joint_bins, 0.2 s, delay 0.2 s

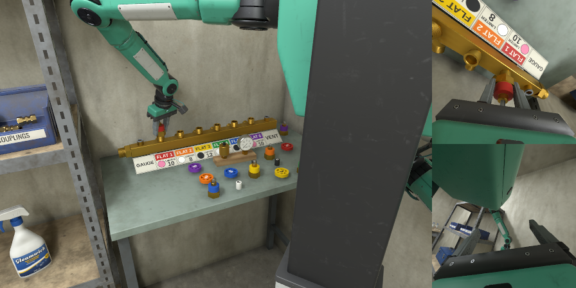R joints -38 1 -19 120 117 -88 49, 158 25 331, -13 79 60, 90 -16 41, 110. L joints 80 104 -128 102 55 -43 99, 255 720 129, 5 29 -95, -98 19 0, 38. Torso joints 890. Base. Camera -581 -16 609, 77 45 -45, 49 -87 -2

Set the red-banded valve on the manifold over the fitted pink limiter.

128 128 128 128 128 128 128 255 128 128 128 128 128 128 128 66 128 128 128 128
